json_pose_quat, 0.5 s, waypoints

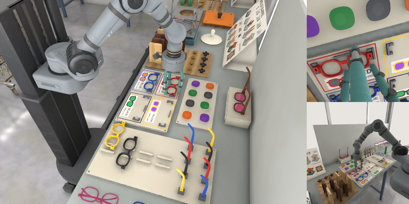R 508 150 22, 0 0 -100, 47 -88 0, 63. Camera 657 -666 768, -20 67 -72, 96 28 0
{"arm": {"position": [0.508, 0.150, 0.022], "rotation": [0.001, 0.970, 0.243, 0.001], "gripper": 0.063}}

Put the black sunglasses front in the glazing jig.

{"arm": {"position": [0.499, 0.111, 0.054], "rotation": [0.000, 0.970, 0.243, 0.001], "gripper": 0.067}}
